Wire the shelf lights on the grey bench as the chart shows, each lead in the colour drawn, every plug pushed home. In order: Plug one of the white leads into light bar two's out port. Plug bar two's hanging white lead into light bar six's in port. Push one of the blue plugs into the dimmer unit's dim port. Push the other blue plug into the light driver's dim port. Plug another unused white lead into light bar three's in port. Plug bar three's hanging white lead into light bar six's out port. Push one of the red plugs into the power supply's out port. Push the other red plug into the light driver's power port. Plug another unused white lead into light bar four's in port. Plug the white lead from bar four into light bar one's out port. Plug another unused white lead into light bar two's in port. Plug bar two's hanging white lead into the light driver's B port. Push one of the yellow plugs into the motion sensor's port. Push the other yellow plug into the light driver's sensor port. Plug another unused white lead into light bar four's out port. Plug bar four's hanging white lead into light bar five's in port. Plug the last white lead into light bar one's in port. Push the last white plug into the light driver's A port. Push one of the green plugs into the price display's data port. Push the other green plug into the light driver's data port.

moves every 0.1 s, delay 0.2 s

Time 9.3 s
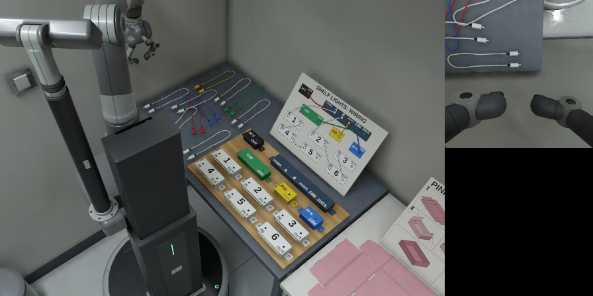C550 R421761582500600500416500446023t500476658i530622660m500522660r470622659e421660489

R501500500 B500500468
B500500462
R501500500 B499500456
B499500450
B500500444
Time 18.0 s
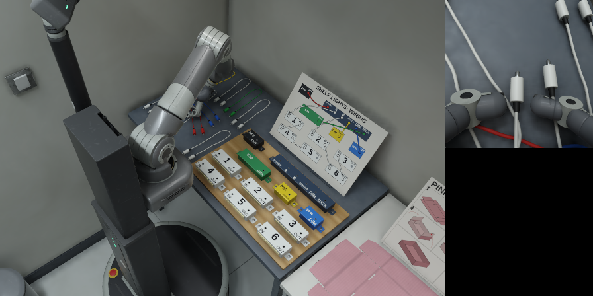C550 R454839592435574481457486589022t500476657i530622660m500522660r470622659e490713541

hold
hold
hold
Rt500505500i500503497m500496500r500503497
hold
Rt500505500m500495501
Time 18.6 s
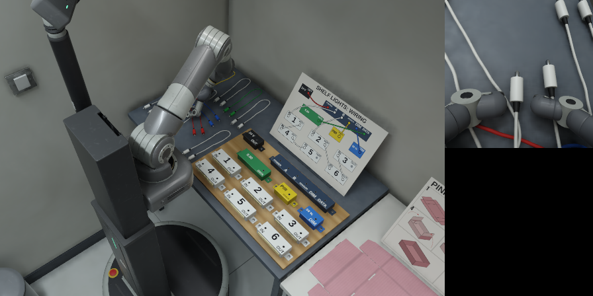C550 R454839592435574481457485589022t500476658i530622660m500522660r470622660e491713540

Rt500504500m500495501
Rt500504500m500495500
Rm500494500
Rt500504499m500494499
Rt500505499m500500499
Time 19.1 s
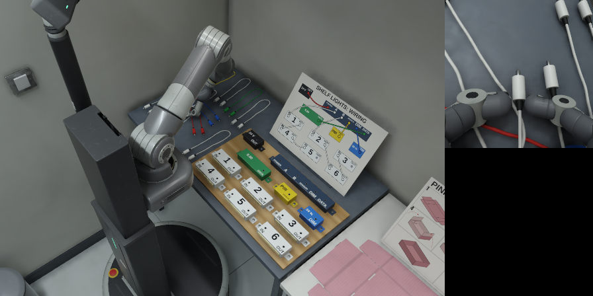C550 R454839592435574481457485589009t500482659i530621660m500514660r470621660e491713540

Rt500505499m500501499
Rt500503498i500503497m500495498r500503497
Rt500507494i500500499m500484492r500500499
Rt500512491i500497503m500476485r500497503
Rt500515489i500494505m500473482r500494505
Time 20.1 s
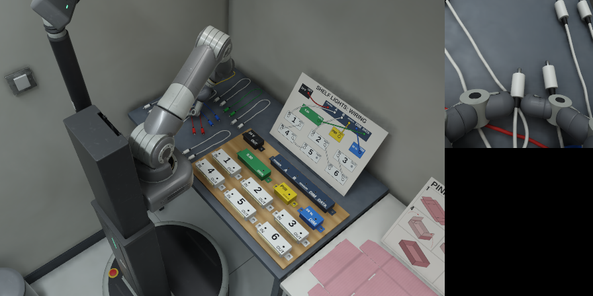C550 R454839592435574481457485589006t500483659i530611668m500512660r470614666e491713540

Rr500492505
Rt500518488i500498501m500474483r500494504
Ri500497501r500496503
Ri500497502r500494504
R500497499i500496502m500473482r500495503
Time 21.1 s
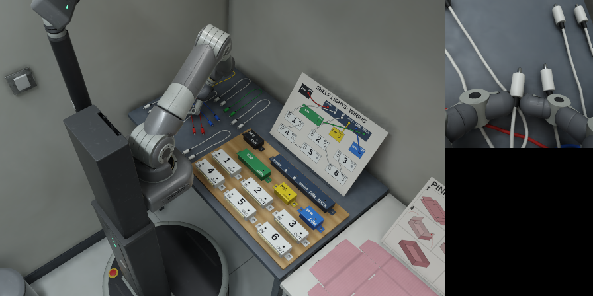C550 R454834591435574482457485589005t500483660i530600674m500511661r470607671e490709538

R501489500i500497501r500496502
Ri500497501r500494503
R500500500
Rr500495502
R500499500r500496502
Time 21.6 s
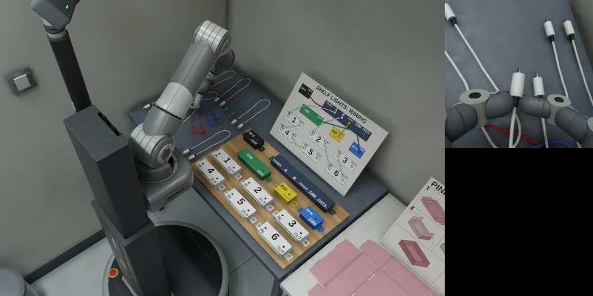C550 R454828592435574481457485589005t500483660i530595676m500511661r470600674e489706536

R500495500500501500500
R499489500500503499500
R499482499499504498500
R499478499499505497500
R499475500499506497500
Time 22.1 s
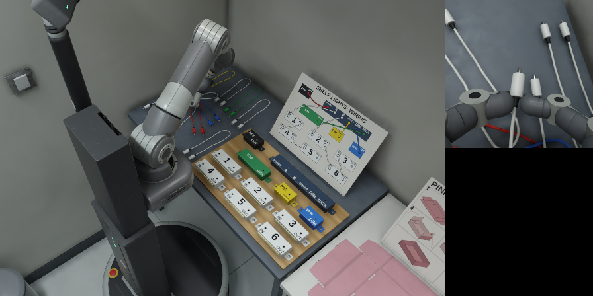C550 R454823592435574483460486591005t500483660i530595676m500511661r470595676e488701534

R498473500499506497500
R498467500499507497500
R498462501499509497500
R497456500498511496500
R497451500498512496500
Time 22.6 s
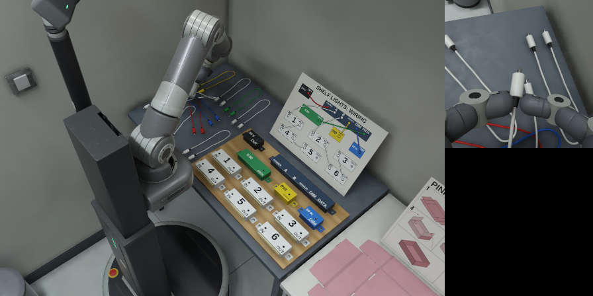C550 R453806592439578491473490596005t500483660i530595676m500511661r470595676e481687525

R496448500499512496500
R497447500499512497500
R497446500498513497500
R496446501498513497500
R496446501499513497500
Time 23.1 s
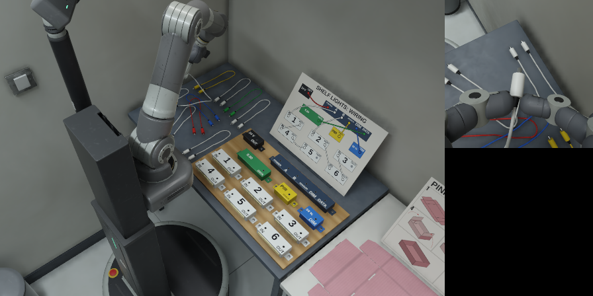C550 R451777592444583504497494600005t500483660i530595676m500511661r470595676e467670507

R497447500499513498500
R497447500499514499500
R498447500499514499500
R499449497498514499500
R502452493497514499500
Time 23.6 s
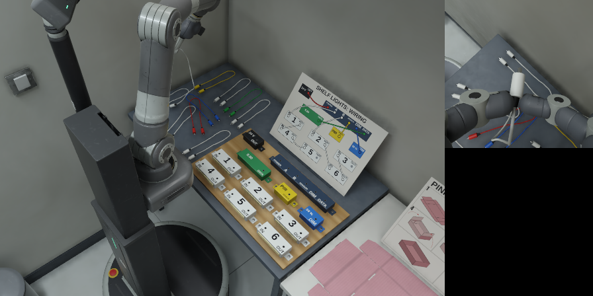C550 R450747593451586517524495597005t500483660i530595676m500511661r470595676e454662491

R505457490496514499500
R507463488494514499500
R509468486493513499500
R510472485493512499500
R512475482491513499500
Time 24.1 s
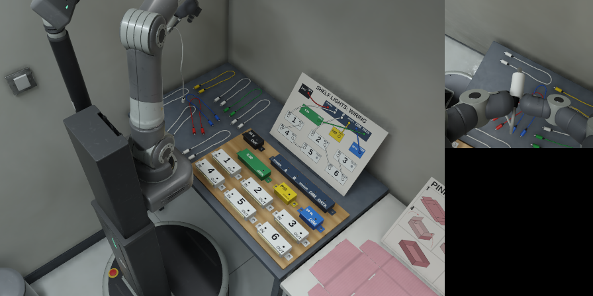C550 R453724587459589522550502587005t500483660i530595676m500511661r470595676e447659480

R515477478490514499500
R518483476489514498500
R520489473487513498500
R522494471486512498500
R523497471486511497500
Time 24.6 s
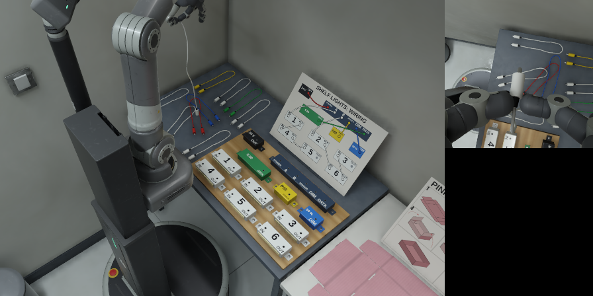C550 R461713574467593515571515568005t500483660i530595676m500511661r470595676e444658475

R523498470486512496500
R522498470486512496500
R522499470486512496500
R523499470486512495500
R523499470486512495500
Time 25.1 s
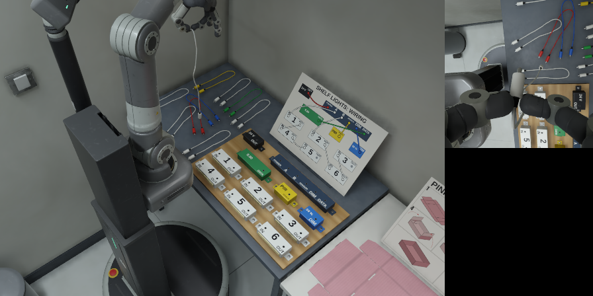C550 R474711557474597498587524544005t500483660i530595676m500511661r470595676e444658473

R523499469487512495500
R522499468488513494500
R521499466488513494500
R521499463488513495500
R520499462489514495500
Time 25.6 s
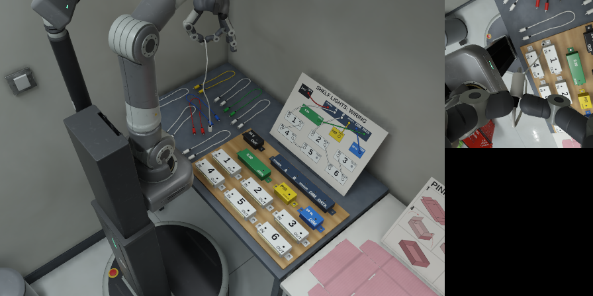C550 R486710539481597482597521514005t500483660i530595676m500511661r470595676e443658471

R519499460491514495500
R517500458492515496500
R515500456493515497500
R514500454493515498500
R512500451494516498500
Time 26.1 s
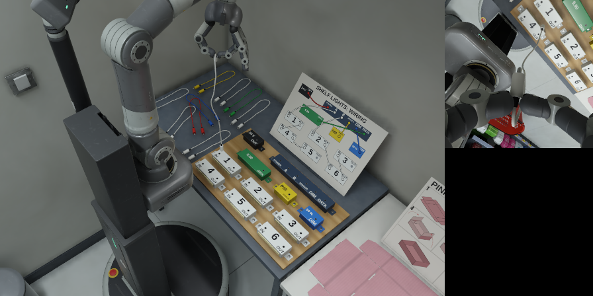C550 R495709516482595473597514483005t500483660i530595676m500511661r470595676e438658466

R510501449496516499500
R509501447496516500500
R508500446496517501500
R506501446497517502500
R505501445498517503500
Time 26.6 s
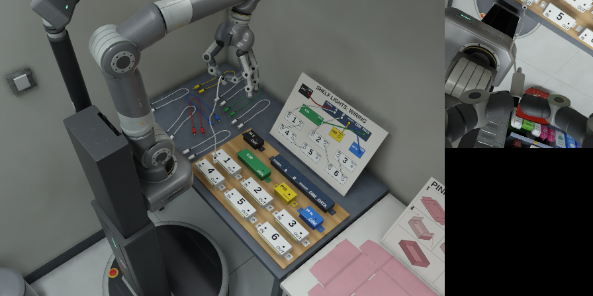C550 R500709487474593474587510451005t500483660i530595676m500511661r470595676e432659460

R504501445498517503500
R503501446497516504500
R503502445497516504500
R504503445497516504500
R503505445496516504500
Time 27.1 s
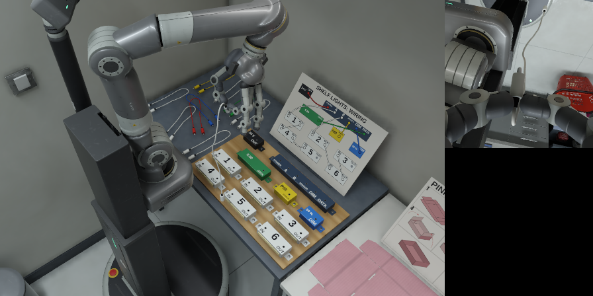C550 R501709457461590482565513425005t500483660i530595676m500511661r470595676e431659460

R503508447496515504500
R502514451496514502500
R502519454496513501500
R501523459497511499500
R501527464497509497500
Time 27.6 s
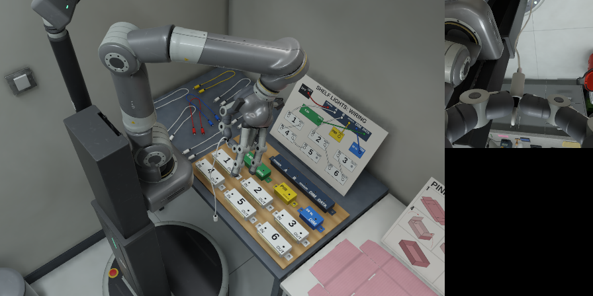C550 R502715429452587490539511409005t500483660i530595676m500511661r470595676e440658462

R501531470498508496500
R501534474498507495500
R500540477499505493500
R500545482500504491500
R500549489500504489500
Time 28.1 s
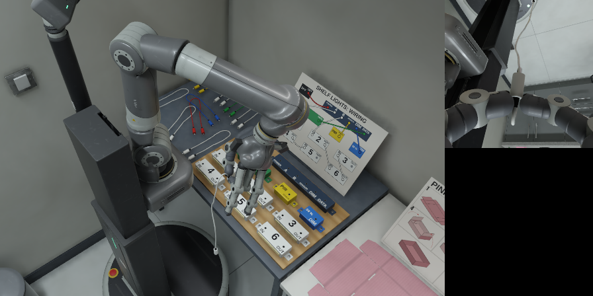C550 R502733413457590496524507403005t500483660i530595676m500511661r470595676e446658462

R501552496500504489500
R503552504501504490500
R506550510501504490500
R508546514502506492500
R509541517503507494500
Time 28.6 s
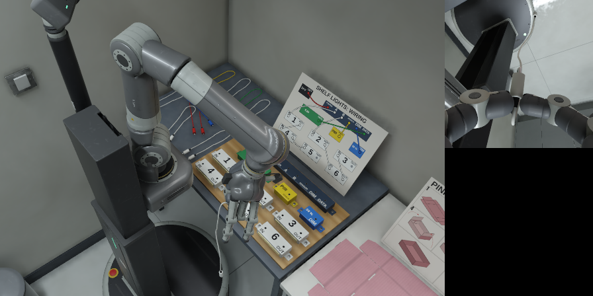C550 R504761412472596501516505401005t500483660i530595676m500511661r470595676e446658462

R512538519503508496500
R513535521503509497500
R514533524504511499500
R516532527505513502500e539508509
R519528530505514505500e544511511
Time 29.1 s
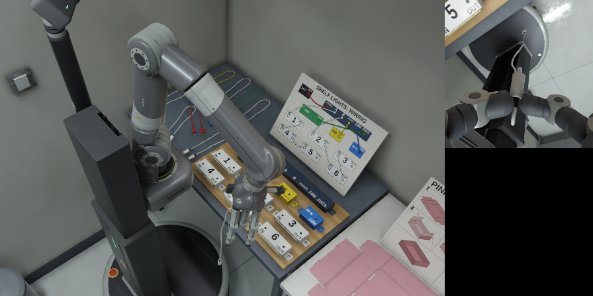C550 R510782423477597511499511401005t500483660i530595676m500511661r470595676e460660463

R521523532505514507500
R520519532505514508500
R520517532505515509500
R521517533505515510500
R520516531504513511500
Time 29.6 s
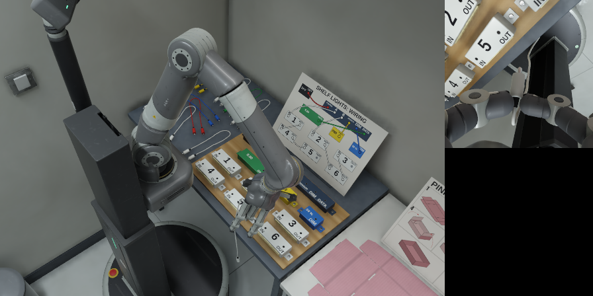C550 R521794440469591527469517406005t500483660i530595676m500511661r470595676e484668469

R512510520502508507500
R504504507
hold
hold
R500500501501500500500
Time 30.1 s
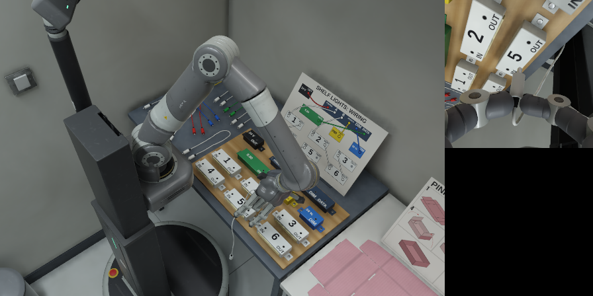C550 R526798448463586534456516412005t500483660i530595676m500511661r470595676e494674471

R502504505501502501500
R509514514502506505500
R514522521502509509500
R514523520501508509500
R511518517501507507500
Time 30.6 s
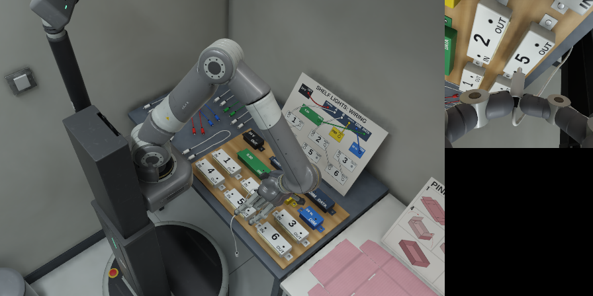C550 R530804454460582540448515416005t500483660i530595676m500511661r470595676e502679473

R509512516502507506500
R509510515502506505500
R508513513501505505500
R505515509500504504500
R503514504
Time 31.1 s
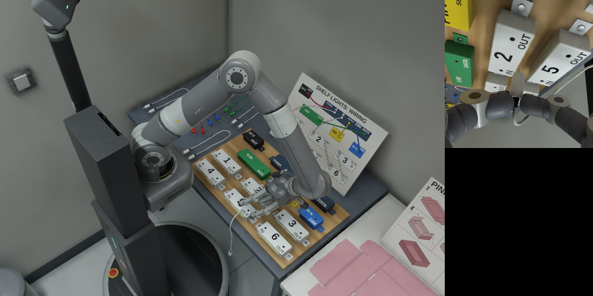C550 R535812463455576546437509423005t500483660i530595676m500511661r470595676e513689475

R501510501
hold
hold
hold
hold
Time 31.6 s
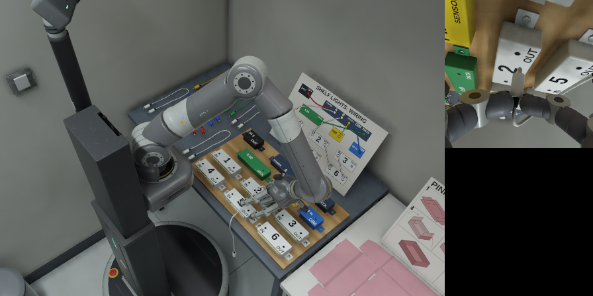C550 R536816464454575547435508424005t500483660i530595676m500511661r470595676e515692475

hold
R500500500
hold
hold
hold
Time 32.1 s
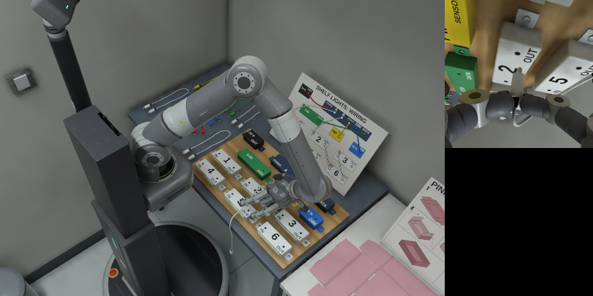C550 R536816464454575547435508424005t500483660i530595676m500511661r470595676e515692475

hold
hold
hold
hold
hold
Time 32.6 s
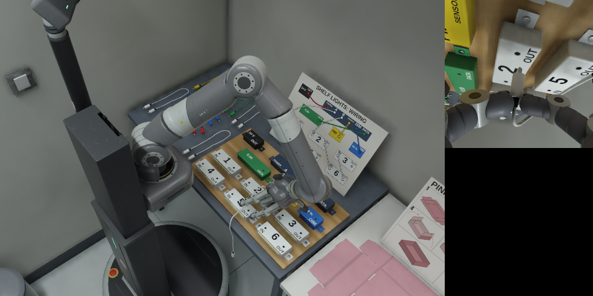C550 R536816464454575547435508424005t500483660i530595676m500511661r470595676e515692475

hold
R501505502501500501500
R502510504502500501500
R502511503502500501500
R500508501
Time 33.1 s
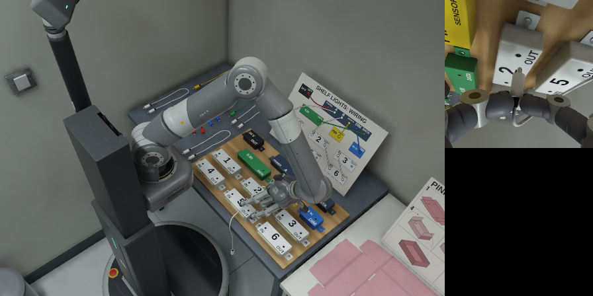C550 R537818465454574548435509424005t500483660i530595676m500511661r470595676e517695475

R500506500
R500505500
R500504500
R500503500
R500503500
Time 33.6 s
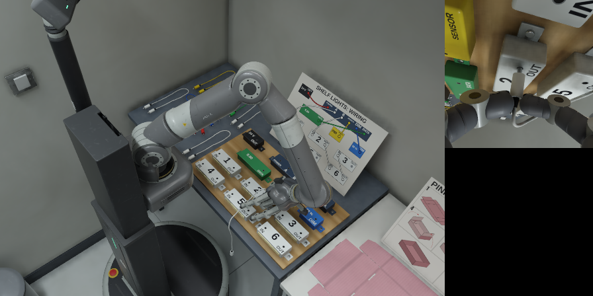C550 R537822465453574549435509424005t500483660i530595676m500511661r470595676e519697474

hold
hold
hold
hold
hold
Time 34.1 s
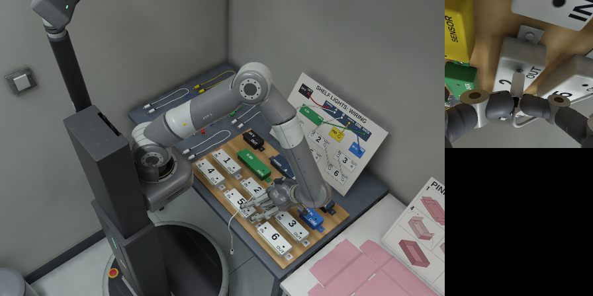C550 R537822465453574549435509425005t500483660i530595676m500511661r470595676e519697474

R500503500
R500504500
R500505501
R499506501
R499507501
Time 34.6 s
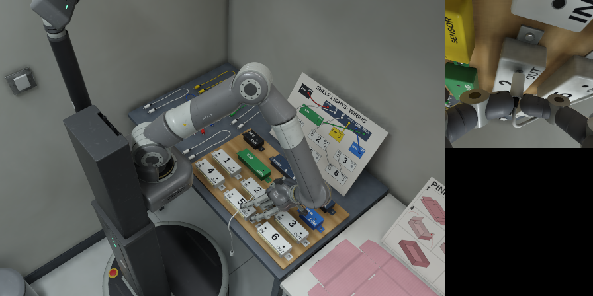C550 R537823465454574549435509425005t500483660i530595676m500511660r470595676e520698474

R499508500
R499507500
R499508501
hold
hold
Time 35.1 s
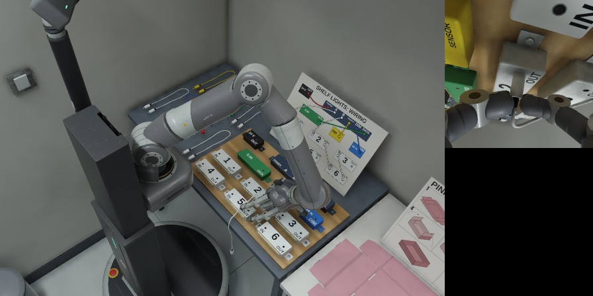C550 R537824465454574549435510425005t500483660i530595676m500511660r470595676e520699474

hold
hold
hold
hold
hold
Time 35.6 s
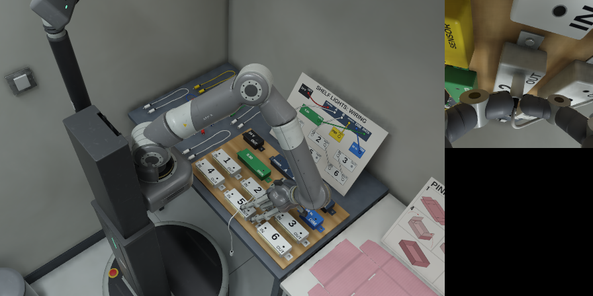C550 R537824465454574549435510425005t500483660i530595676m500511660r470595676e520699474

hold
hold
R499505501
R499503501m500474483
Rt500514491i500508496m500481488r500507496
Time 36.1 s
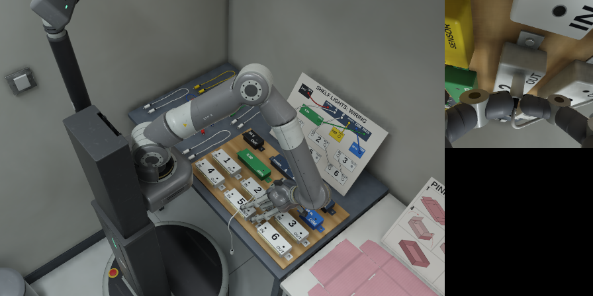C550 R537824465454574549435510425005t500483660i530595676m500511660r470595676e520699474

Rt500504495i500520489m500496496r500520488
Rt500497498i500522487m500507500r500520488
Rt500495498i500519487m500509500r500516489
Ri500513490m500510501r500513490
Rt500496500m500505501r500510492
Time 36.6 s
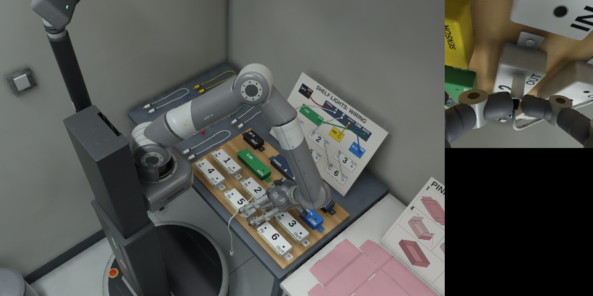C550 R537825465454574549435509424011t500481658i530617664m500516660r470615665e520699474

Rt500499500m500501500
hold
hold
hold
hold
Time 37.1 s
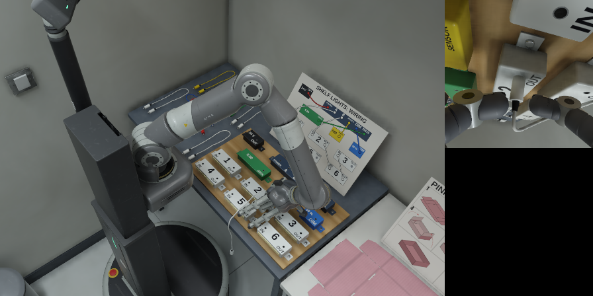C550 R537825465453574549435509425019t500478658i530625657m500520660r470625657e521699475

hold
R501498499t500499500m500501500
R503490497t500498500
R507480493501499500500
R517474485505498499500m500501500
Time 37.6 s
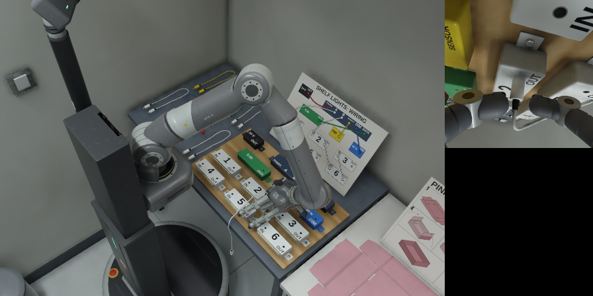C550 R537823465453574549435509424020t500477658i530625657m500521660r470625657e520698474

R525472478508498499500t500496500m500504500
R521473474507501499500t500496500m500505500
R510477475503506499500
R493486481498511499500m500502500
R480494486494515500500
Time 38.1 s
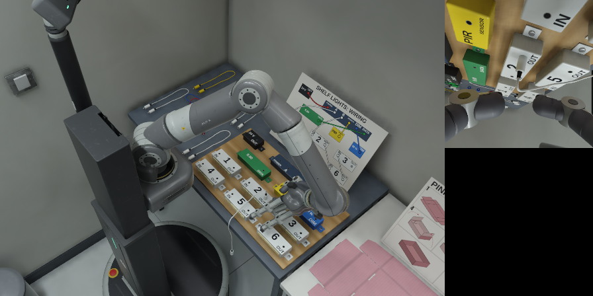C550 R546808453456571556434517427028t500473657i530625657m500525660r470625657e518696463

R475498489493517500500
R474498489493517500500
R475498489493517500500
R475499490494518500500
R474499490495518500500
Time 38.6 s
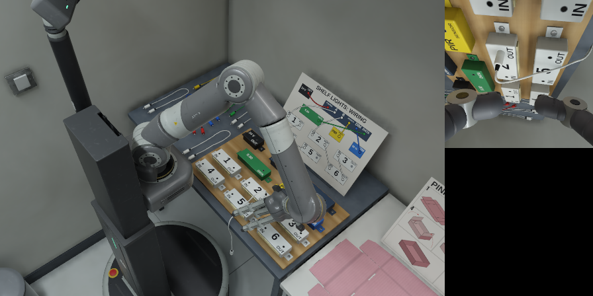C550 R534806447475578558414510450030t500473657i530625657m500526660r470625657e509685465

R474499488496518500500
R473502486497517500500
R471506483497517499500
R468512477497518498500
R466517472498518497500
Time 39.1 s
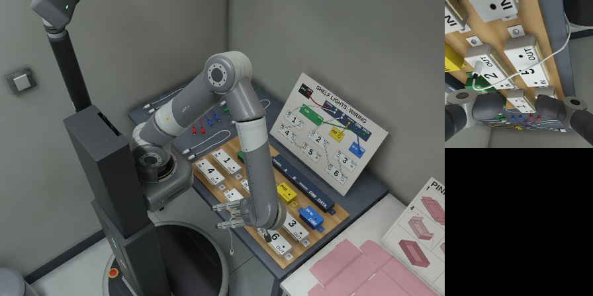C550 R519808440496582557402508482030t500473657i530625657m500526660r470625657e501678463

R466523468498516496500
R467527466498513495500
R467529467498513495500
R469532469499514496500
R478537476500516499500
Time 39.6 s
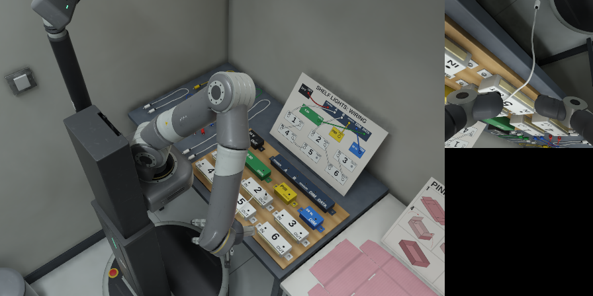C550 R501821422520582553402517512030t500473657i530625657m500526660r470625657e504685443

R487542485501518501500
R492544492501518502500
R493546496503518503500
R493549502507516502500
R493550508510513501500
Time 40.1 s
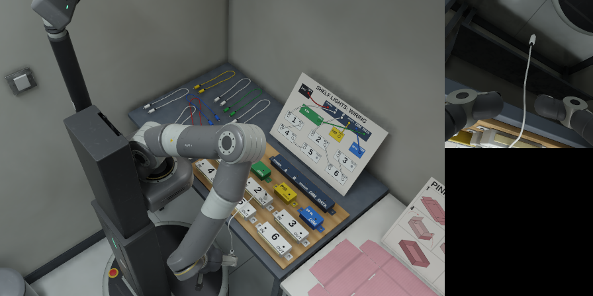C550 R493844414536580547411515544030t500473657i530625657m500526660r470625657e511708419

R492547513513510500500
R493540517514507500500
R494531516511504500500
R496521512508502499500
R497510507
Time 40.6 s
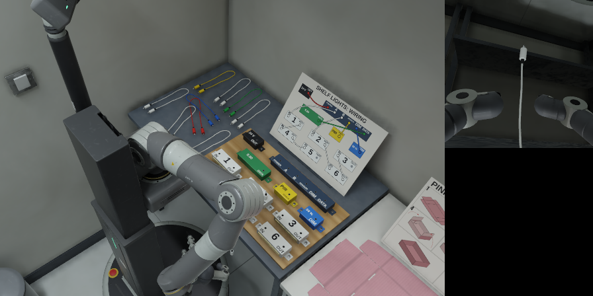C550 R490868422545568558420502560030t500473657i530625657m500526660r470625657e508737399

R499503502
hold
hold
R504506504501500501500t500501500
R508513510t500503500i500499501m500497499r500498501
